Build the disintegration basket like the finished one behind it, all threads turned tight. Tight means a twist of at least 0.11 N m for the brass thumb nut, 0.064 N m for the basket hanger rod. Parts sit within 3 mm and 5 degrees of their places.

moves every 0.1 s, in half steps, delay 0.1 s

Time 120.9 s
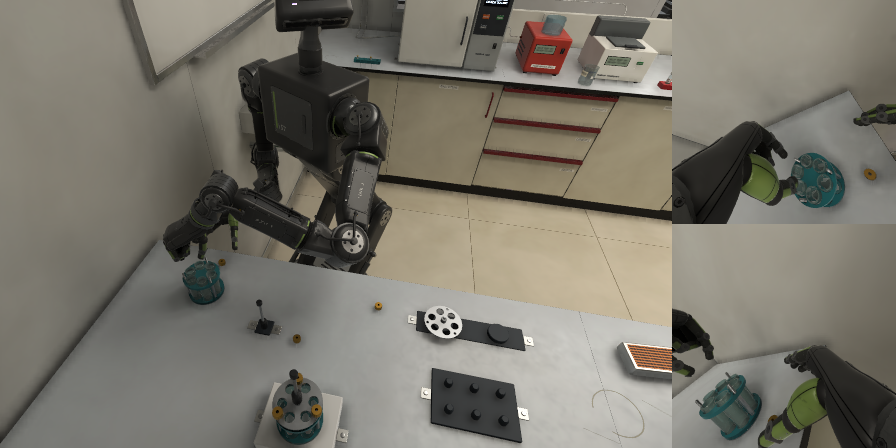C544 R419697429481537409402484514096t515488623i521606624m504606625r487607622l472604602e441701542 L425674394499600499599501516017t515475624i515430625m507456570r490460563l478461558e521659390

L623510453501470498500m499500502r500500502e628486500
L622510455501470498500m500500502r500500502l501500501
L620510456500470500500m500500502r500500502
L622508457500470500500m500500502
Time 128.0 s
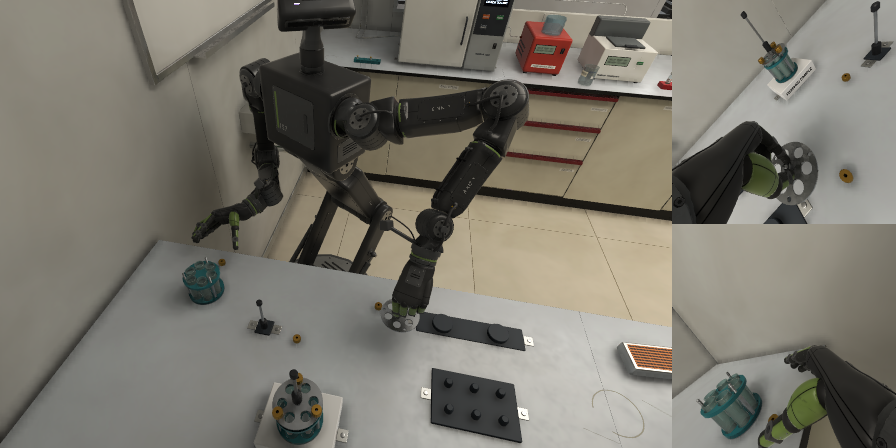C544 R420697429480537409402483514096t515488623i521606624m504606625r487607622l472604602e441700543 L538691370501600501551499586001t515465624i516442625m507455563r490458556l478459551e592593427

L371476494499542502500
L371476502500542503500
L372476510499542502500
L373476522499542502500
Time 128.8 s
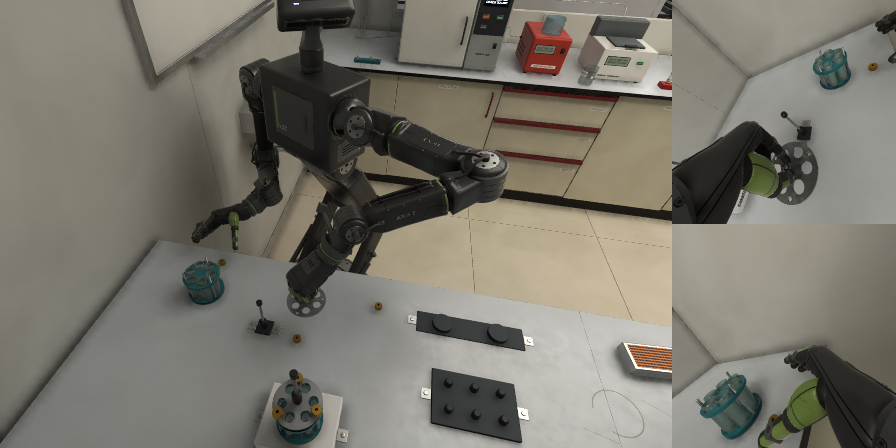C544 R420697429481537409402483514096t515488623i521606624m504606625r487607622l472604602e441700543 L483682376501600501592499538001t515465624i516442625m507455563r490457556l478458551e576632399

L374478542500540500500
L375480543500540500500
L375478543499540502500
L378478543499540502500t504484494
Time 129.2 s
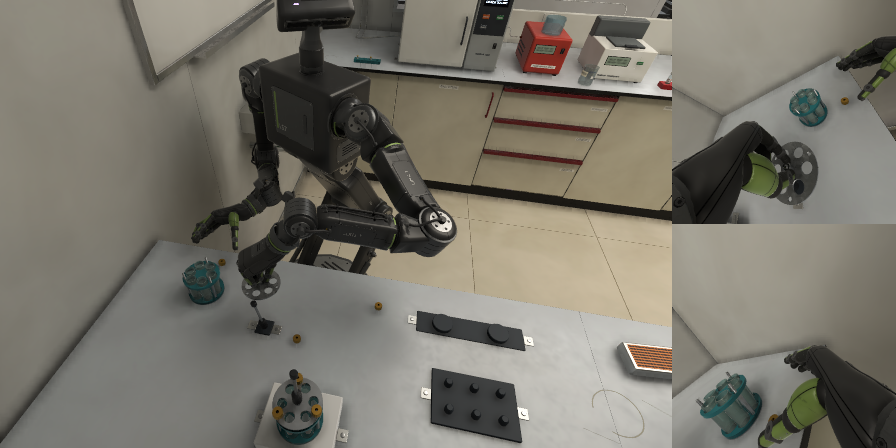C544 R420697429481537409402484514096t515488623i521606624m504606625r487607622l472604602e441700543 L456678385501600501600499508001t515465624i516442625m507455563r490457556l478458551e547652390

L378478543500540500500
L385478541502538501500
L395480536500534503500
L423500528499524502500
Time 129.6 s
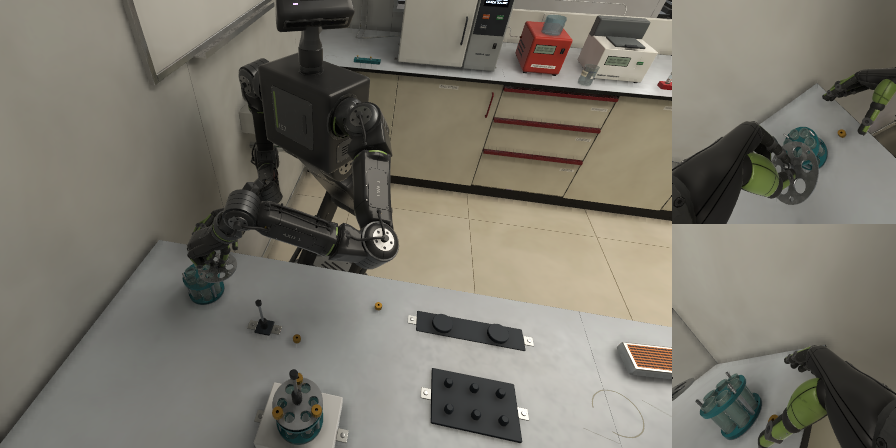C544 R420697429481537409402484514096t515488623i521606624m504606625r487607622l472604602e441700542 L430674393501600502598499479001t516465624i516442625m507455563r490457556l478458551e518654388

L450524521499516502500
L478536510499508502500
L495534503
L500520503
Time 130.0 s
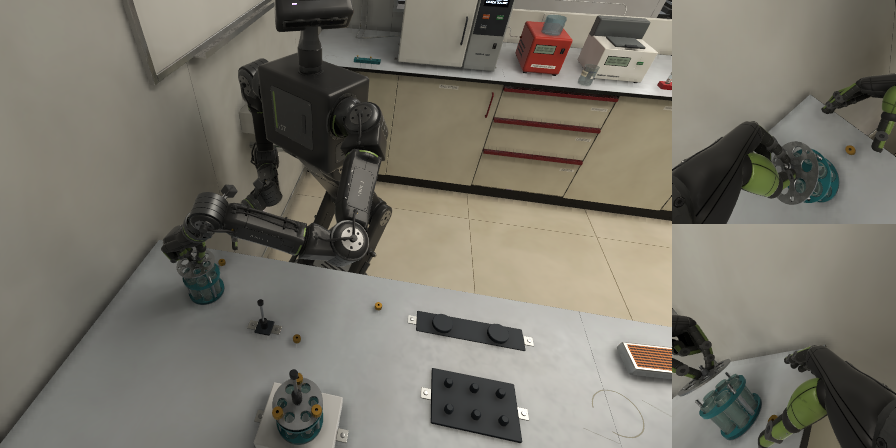C544 R420697429481537409402484514096t515488623i521606624m504606625r487607622l472604602e441700543 L420679396501600500595499468001t517465624i516442625m507455563r490457556l478458551e512656390

L500508503
L500498503
hold
hold
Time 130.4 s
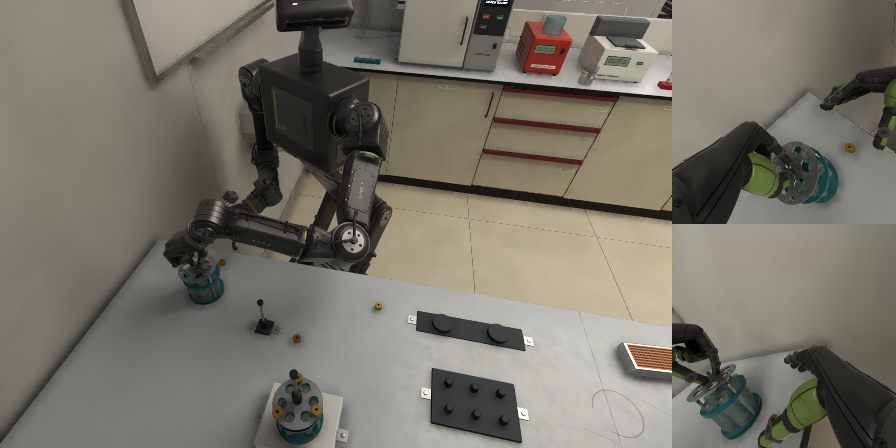C544 R420697429481537409402484514096t515488623i521606624m504606625r487607622l472604602e441700543 L420682396501600501595499468001t517465624i516442625m507455563r490457556l478458551e512657390

hold
hold
L503496503
hold
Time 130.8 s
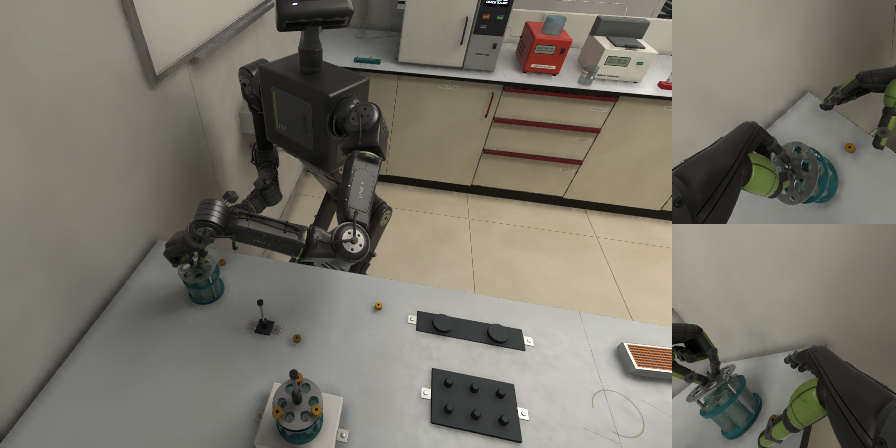C544 R420697429481537409402484514096t515488623i521606624m504606625r487607622l472604602e441700542 L420682396501600501595499468001t517465624i516442625m507455563r490457556l478458551e512657390

hold
Lt501484495
hold
hold
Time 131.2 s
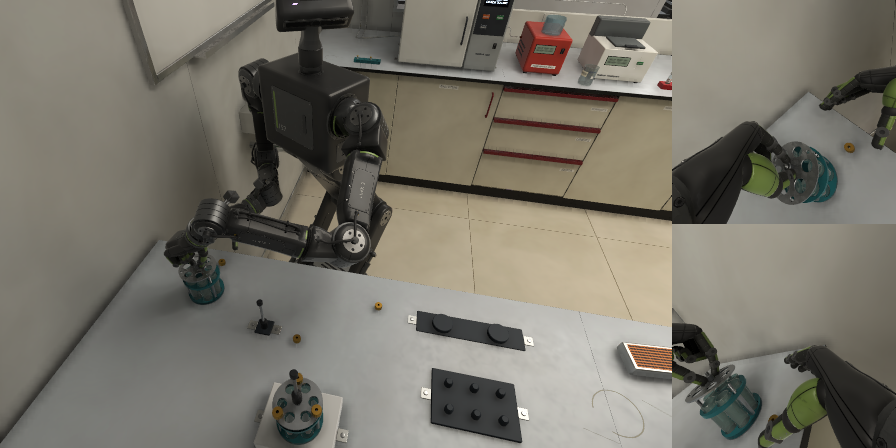C544 R420697429481537409402484514096t515488623i521606624m504606625r487607622l472604602e441700542 L420681396501600501595499468001t516465624i516442625m507455563r490457556l478458551e512657390

hold
hold
hold
hold
